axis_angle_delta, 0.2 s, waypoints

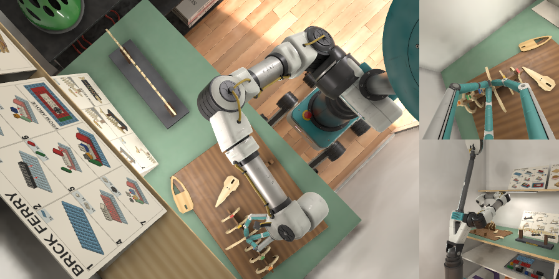R 639 87 155, 54 -6 -84, -78 -42 -47, 3, tips 0 -6 199, 10 6 199, -5 2 199. Base. Camera 624 -103 1468, -8 -9 -99, -73 68 0

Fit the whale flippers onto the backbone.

position: -0.4 -2.7 4.1; rotation: 0.65 0.76 0.00 0.1; gripper: 0.0; thumb: 0.0 0.5 -0.2; index: -1.0 -0.6 -0.4; middle: 0.8 -0.3 -0.3
base: 0.0 0.0 0.0
